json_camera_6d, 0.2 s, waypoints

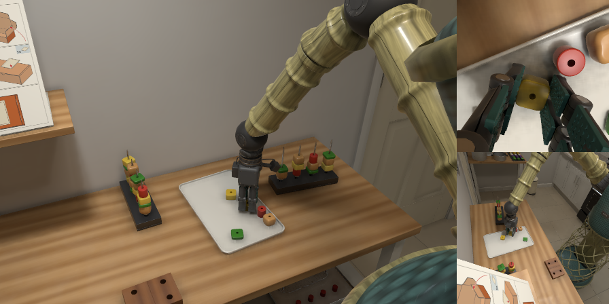R 59 147 1194, -1 83 55, -18 54 -82, 31. Base. Camera 814, 1 -83 -55
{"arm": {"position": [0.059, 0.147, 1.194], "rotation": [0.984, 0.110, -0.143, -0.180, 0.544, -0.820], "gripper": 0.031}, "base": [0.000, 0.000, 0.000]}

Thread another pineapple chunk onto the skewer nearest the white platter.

{"arm": {"position": [0.059, 0.145, 1.192], "rotation": [0.984, 0.110, -0.143, -0.180, 0.544, -0.819], "gripper": 0.029}, "base": [0.000, 0.000, 0.000]}
